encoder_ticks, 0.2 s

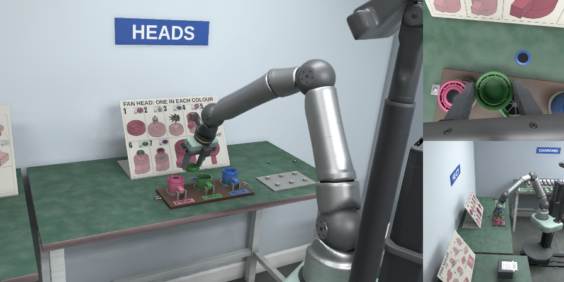R joints 36 23 32 105 -27 32 26, 611 -109 100, 42 -10 -90, -25 -97 0, 54. Torso joints 381. Base. Camera -229 933 644, 56 -76 -32, -79 -61 6
2453,2308,2409,3238,1740,2413,2340,54,381,0,0,2048

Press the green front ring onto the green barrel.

2491,2276,2405,3293,1758,2384,2324,49,381,0,0,2048
